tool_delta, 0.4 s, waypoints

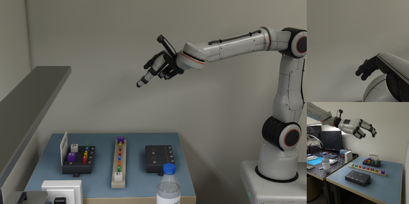R -26 382 1481, -70 64 32, 23 -21 95, 109, tips 22 1 177, 34 133 178, 9 131 178, -14 57 94, -30 55 85. Camera 734, 0 31 95, 100 -1 0

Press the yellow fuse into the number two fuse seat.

R476500530522491462466t500518500i500482500m500480500r499500501l500500500
